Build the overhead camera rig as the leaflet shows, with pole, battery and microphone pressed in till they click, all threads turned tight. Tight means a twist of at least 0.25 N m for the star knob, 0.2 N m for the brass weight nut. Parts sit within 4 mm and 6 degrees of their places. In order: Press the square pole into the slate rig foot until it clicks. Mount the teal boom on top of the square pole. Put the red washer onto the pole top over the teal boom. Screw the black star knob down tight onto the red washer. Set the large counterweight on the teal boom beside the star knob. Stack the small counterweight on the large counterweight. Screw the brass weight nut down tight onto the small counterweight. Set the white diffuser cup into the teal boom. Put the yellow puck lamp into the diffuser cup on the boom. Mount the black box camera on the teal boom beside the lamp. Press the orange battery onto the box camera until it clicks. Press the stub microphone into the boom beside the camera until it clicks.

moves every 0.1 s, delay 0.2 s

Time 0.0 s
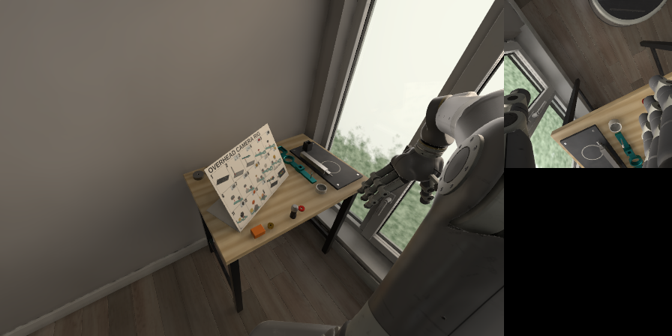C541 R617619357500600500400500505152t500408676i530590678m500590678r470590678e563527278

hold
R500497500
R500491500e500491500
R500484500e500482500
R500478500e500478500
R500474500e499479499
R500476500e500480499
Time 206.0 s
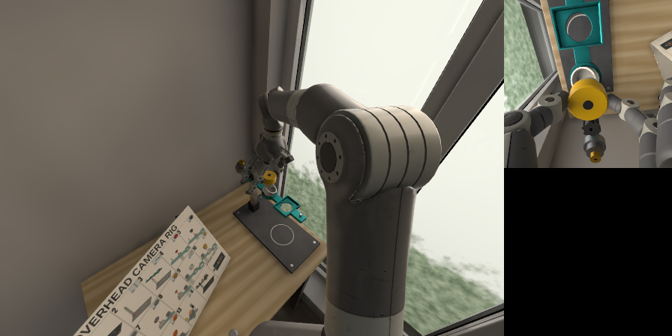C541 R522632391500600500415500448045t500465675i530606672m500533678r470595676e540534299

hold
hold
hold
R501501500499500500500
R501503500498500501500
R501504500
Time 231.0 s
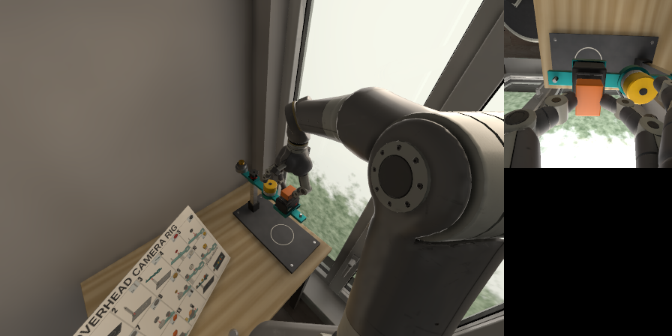C541 R538629374500600500435500576028t500474674i530595676m500526677r470594676e548527281

R499501499501500499500
R499503499504501497500
R499504499504501497500
R500504499502500498500m500441461
R501505500
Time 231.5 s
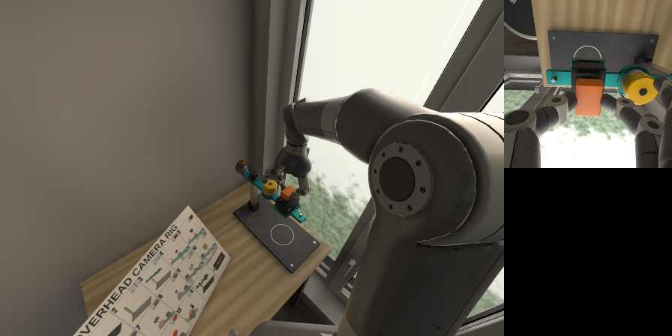C541 R538630374502600503435499576028t500474674i530595676m500526677r470594676e547527280

R500505500
R500505499
R500505499
R500505500
R500506500
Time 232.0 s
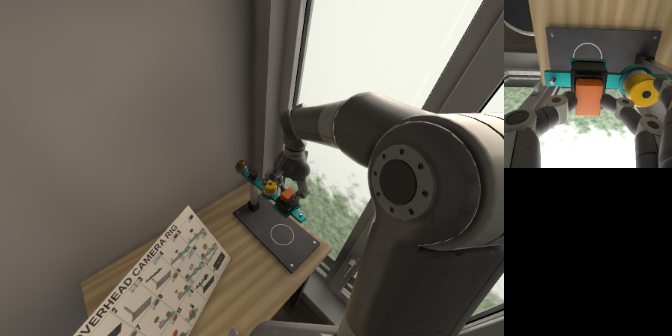C541 R538633374504600504435499576028t500474674i530595676m500526677r470594676e547527280

R500508500
R500510500
R500511500
R499513500t500539480m500442463
R499515500
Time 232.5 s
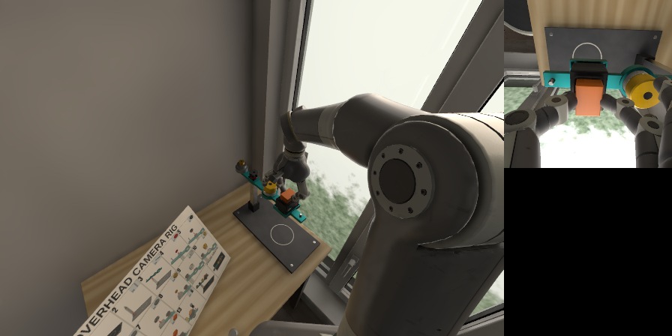C541 R538634374504600505435499576028t500474674i530595676m500525677r470594676e547527281

R499518500
R500501502500500500500
R499500501499500500500
hold
hold
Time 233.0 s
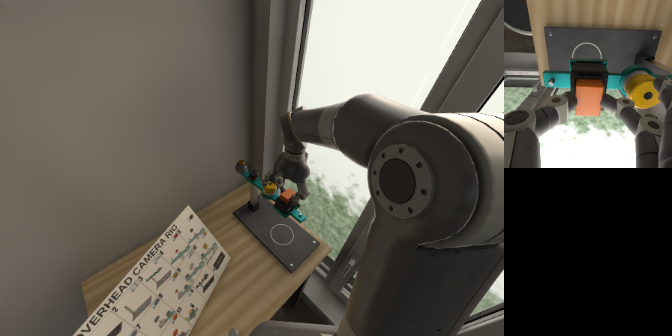C541 R538633374503600505435498576028t500474674i530595676m500525677r470594676e547527280

hold
hold
R500500500500500500500
hold
hold
hold
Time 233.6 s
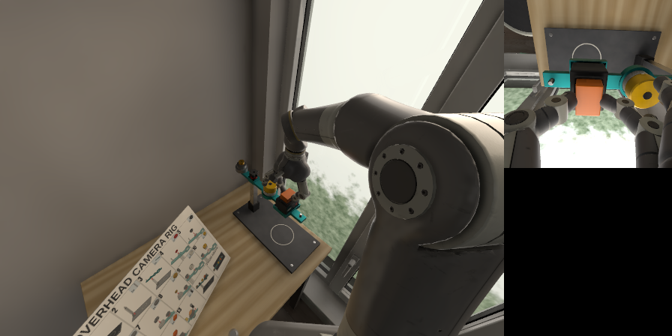C541 R538634374503600505435498576028t500474674i530595676m500525677r470594676e547527280

R500501500t500534484m500449471
R500502500500500499500t500515495m500476492
Rt500499500m500500501
R499501500t500498500m500501500
R500497500t500498500m500503500
R500491499t500497500m500503500
R500487500t500492500i500512494m500507500r500513494
R500487500t500492501i500517491m500507500r500520489
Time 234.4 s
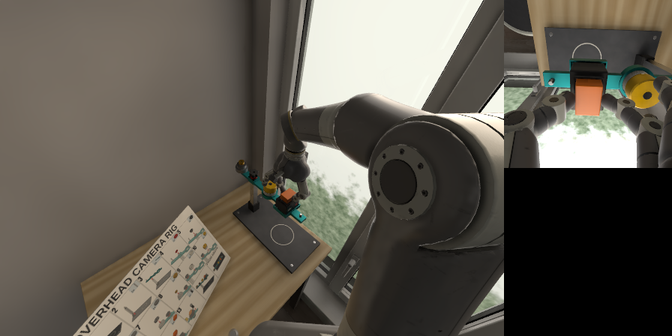C541 R538633374503600505435499576034t500471675i530595676m500528678r470594676e547527280

R500493500i500517490m500505500r500523486
Ri500516489
Ri500513490r500512491
Ri500510493r500507494
R500499499t500503500i500507494m500497500r500505495
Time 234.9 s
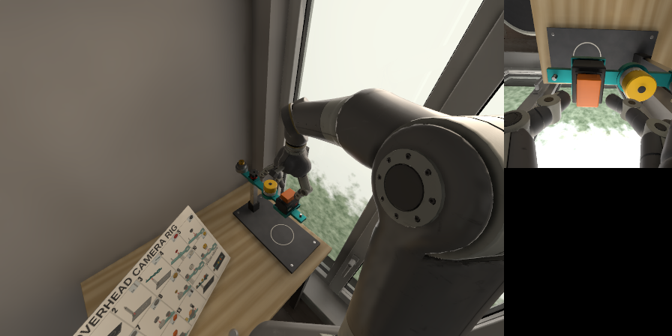C541 R538628374504600505435499576049t500463676i530615664m500535678r470618663e547526278

R497494496t500509498i500501499m500486497r500500499
R492491490t500503500i500501499m500497500r500502498
R483496479499500500500t500512497i500501499m500482495r500499502
R475506469t500498501i500505496m500505502r500502499
R470514463499500501500i500505496
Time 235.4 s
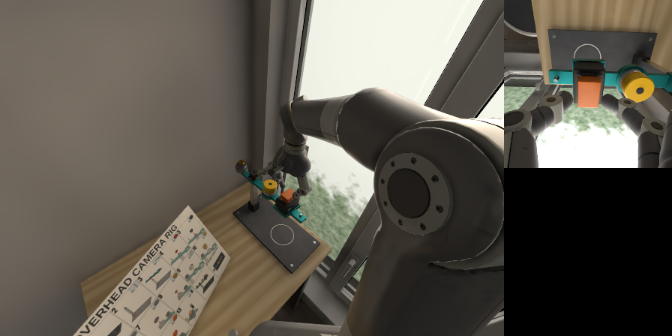C541 R535626370504600505435499576036t500468675i530620661m500528677r470624657e546525273

R469518461
R468521461498499501500i500502498
R469523462498499501500
R469525463i500502498
R470526462499500502500
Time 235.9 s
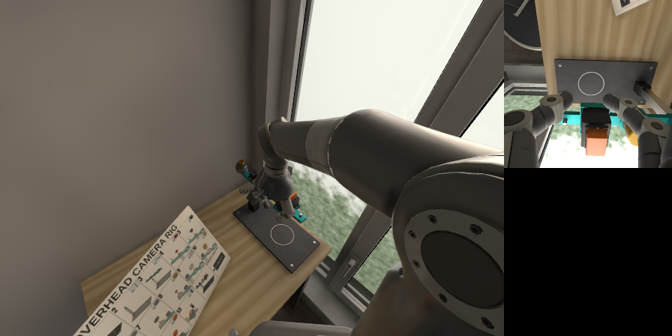C541 R519635349503600503434500575041t500467676i530623658m500531678r470625657e544524262

R471528463
R472530465498499501500
R472533466
R474536469
R480537474499500502500
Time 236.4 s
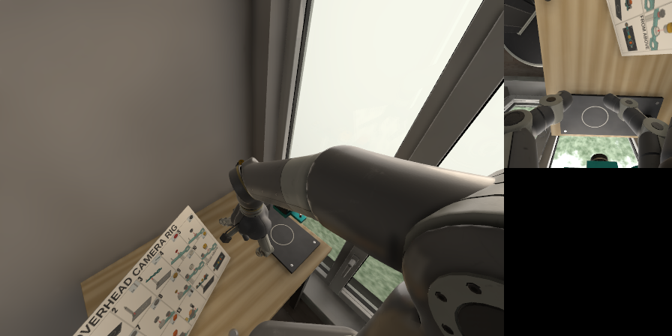C541 R504649331502600501434500575042t500466676i530623659m500532678r470625657e543524259

R485537481
R491531490
R496523496
R499512498
hold
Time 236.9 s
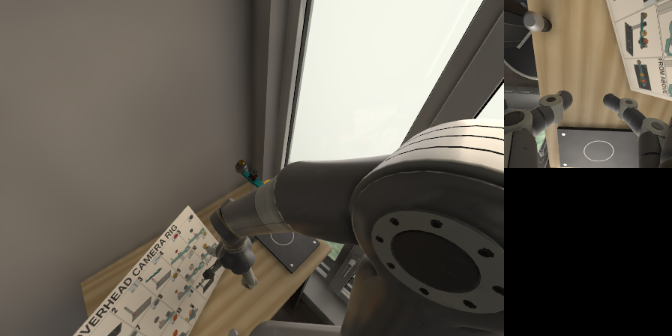C541 R494670318501600499434501575042t500466676i530623659m500532678r470625657e538526273

hold
hold
hold
B491500500
B476500500
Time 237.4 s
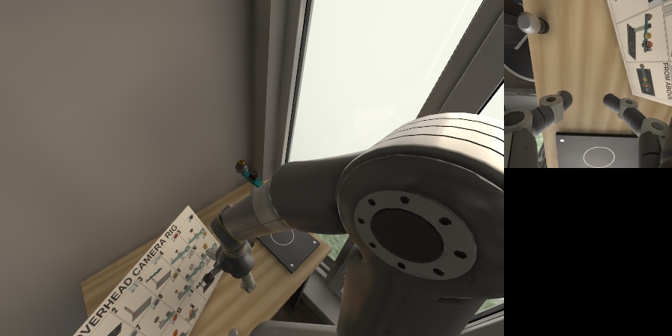C541 R494672318500600500434500575042t500466676i530623659m500532678r470625657e538526274

R500499498 B462500500
B452500501
B447500501
B448500500
B455500500
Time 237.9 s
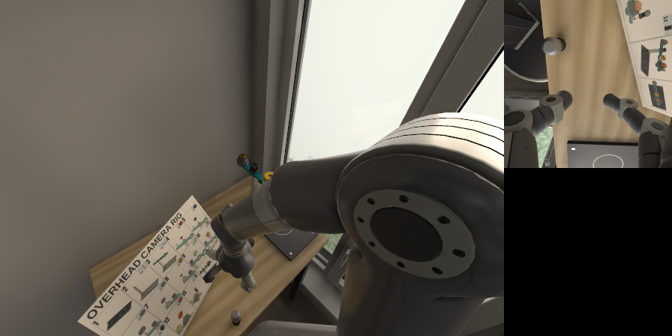C541 R494672318500600499434500575042t500466676i530623659m500532678r470625657e538526271

B467500500
B483500500
hold
hold
hold
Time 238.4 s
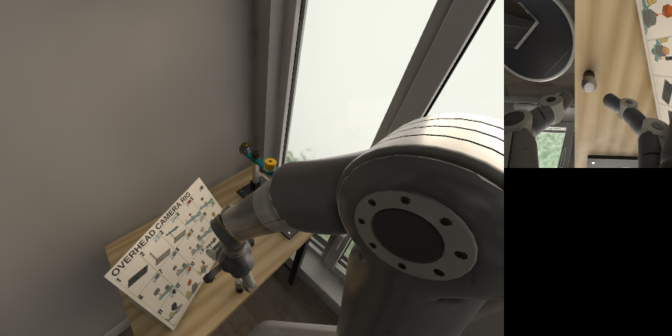C541 R494672318500600500434500575042t500466676i530623659m500532678r470625657e538526275

hold
R500508500
R501517502
R501523502
R500525501
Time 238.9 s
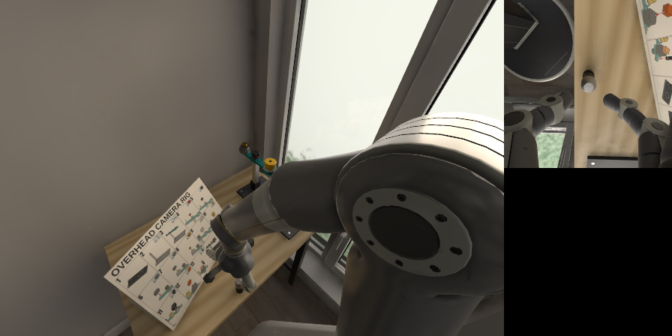C541 R494674318500600500433500575042t500466676i530623659m500532678r470625657e537527279

R500523500
R500520500
R500516500
R501511500
R501506500
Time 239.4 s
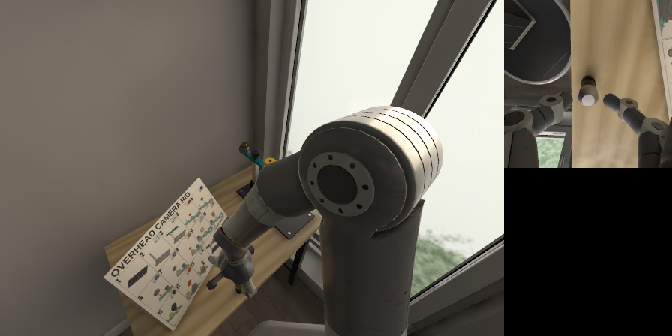C541 R494686319500600499434501575042t500466676i530623659m500532678r470625657e533531289

hold
hold
hold
Rt500505500i500502498m500494500
R500500500500499500500
Rm500494500
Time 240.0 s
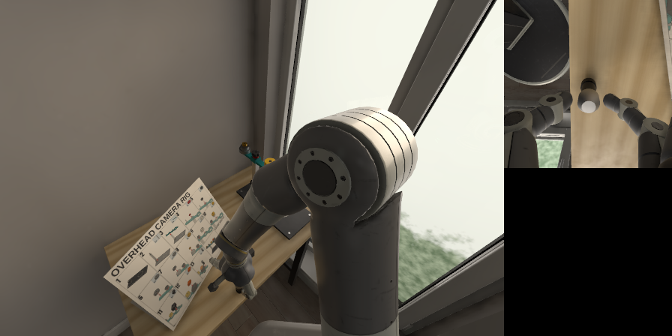C541 R494689319500600500434500575042t500466676i530623659m500532678r470625657e531532292

Rt500505500m500494500
Rt500505500m500494500
Rm500494499
Rt500501500m500498499
Rt500515494i500501499m500475489r500498502
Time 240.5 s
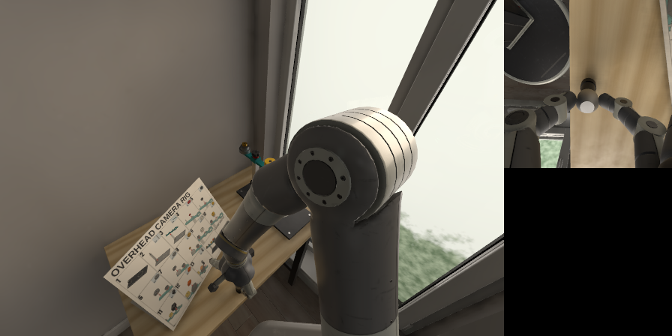C541 R494689319500600500433500574028t500473676i530622660m500524679r470625657e531532292

Rt500530486i500497502m500454474r500494505
Rt500540478i500494505m500443460r500491508
Ri500492506m500444461r500491507
R500499500i500494504r500492506
R500498500t500538480i500496503m500443461r500492506
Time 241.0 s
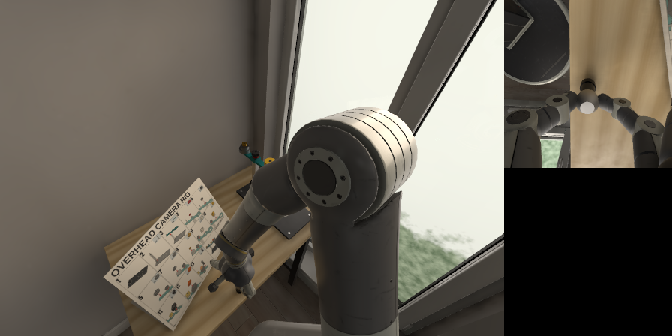C541 R494689319500600500433500574023t500475675i530616664m500521677r470620661e531532292

R500490500i500499501r500492505
R501480502i500501499r500492505
R504467506501498500500
R508458510500495500500r500494503
R513454517500491500500i500497502r500494503
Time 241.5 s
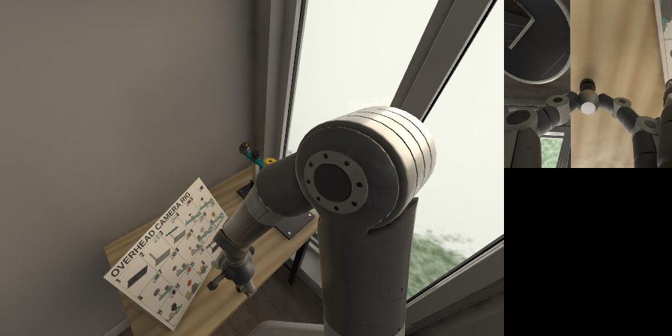C541 R495683319500600500433500574022t500476674i530608670m500522677r470606671e536528284

R518455524499487500500i500495503
R522457530499485500500r500495503
R524460533500484499500
R526463535500482499500
R527465536500481499500i500498501r500499500
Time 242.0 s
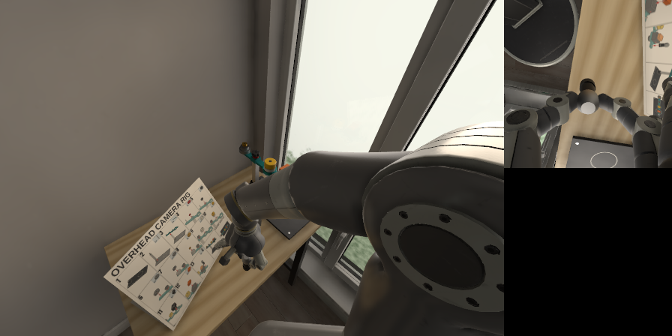C541 R502660330499600500420499560022t500476674i530604673m500522677r470600674e542525268

R529468538500481499500
R529470539500481499500
R529471539500481500500i500498501r500498501
R530473540500480500500
R531474540500479499500
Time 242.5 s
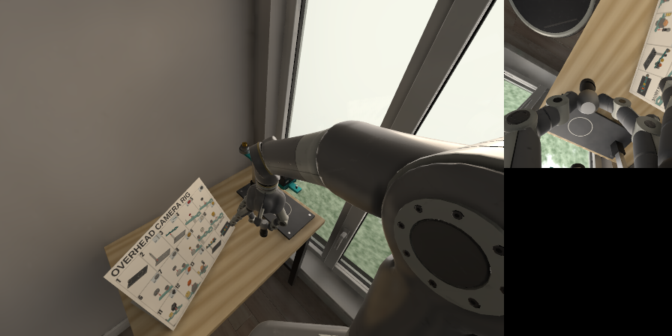C541 R517641350500600500404500528022t500476674i530602674m500522677r470597675e544524268

R530476541500479499500
R530478542500479499500
R531480542501479500500
R532483543501478500500
R532488543501478499500
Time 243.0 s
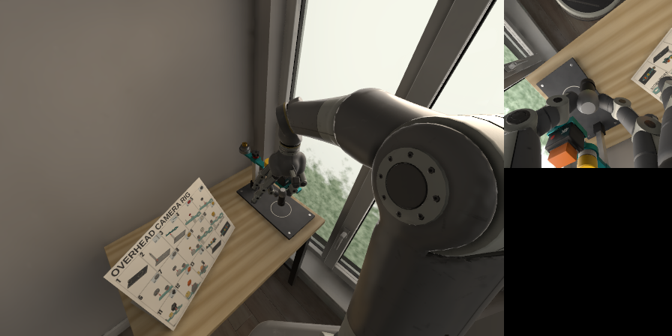C541 R535626375500600499401500484022t500476674i530600674m500522677r470595677e550528284

R530500540501480499500
R525512533500483500500
R515518520500489500500
R506519508
R500512501
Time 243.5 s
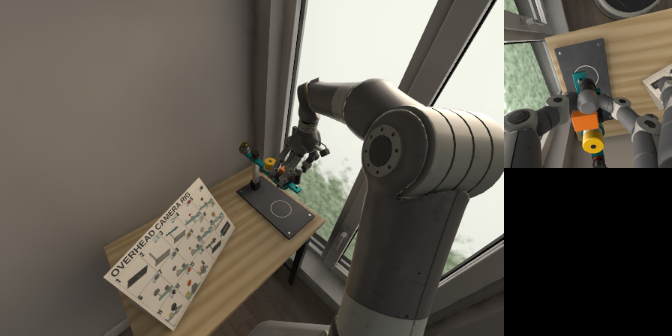C541 R549624395500600499412499452022t500476674i530600674m500522677r470595677e555534299

hold
R500500500501500500500
hold
hold
R500501499
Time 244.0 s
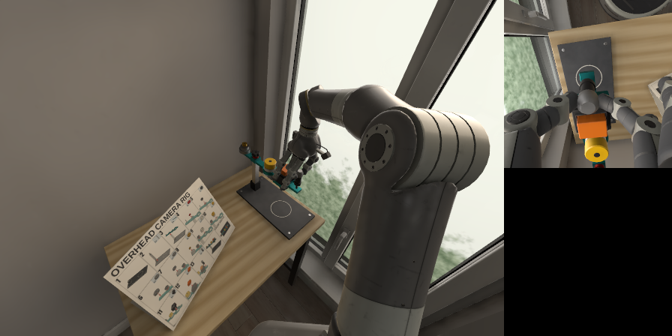C541 R551630397500600500414500448022t500476674i530600674m500522677r470595677e556536302

R501503500500500501500
R501505500
R500505500
R499505500
R500505500
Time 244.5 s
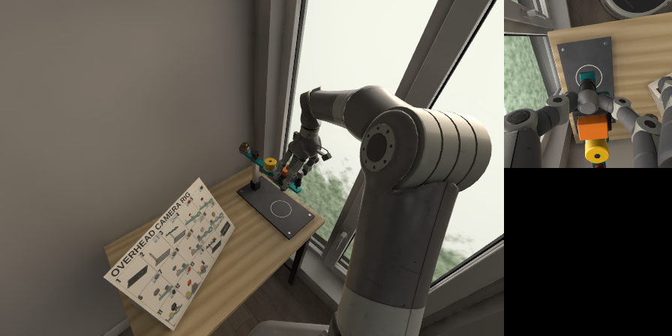C541 R551632397499600500414499448022t500476674i530600674m500522677r470595677e557536302

R500505500
R500504500
R500504500
R501505500
R502505501
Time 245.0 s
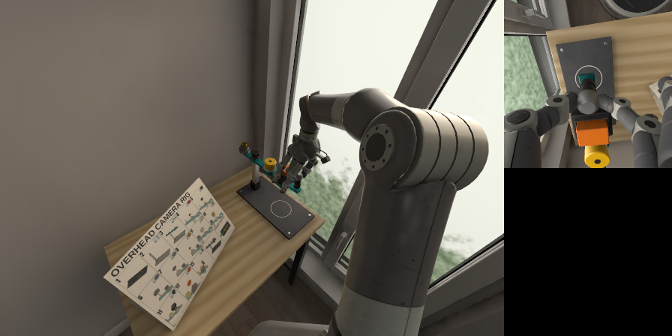C541 R551634397499600500414499448022t500476674i530600674m500522677r470595677e557536303

R502505501
R501505501
R502507501
R502509501
R501511501
